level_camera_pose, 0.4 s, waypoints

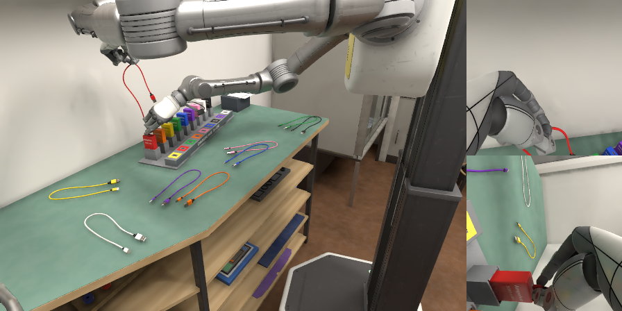R -327 432 1002, -73 67 13, -30 -13 -95, 0, tips 17 39 133, 18 59 136, 7 48 68, -11 47 60. L -337 189 999, 26 82 51, 89 0 -45, 0, tips 19 -48 123, 19 -58 125, 7 -48 68, -11 -47 60. Base. Camera 1373, -2 48 88, 100 4 0
R418608501427567513470487405000t500500500i500500500m500500500r500500500 L416547500526582551589500455000t500500500i500500500m500500500r500500500 B500500500

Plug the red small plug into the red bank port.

R418608501427567513470487405013t499491501i498511500m500498507r500497509 L416548500t505468479i507529477
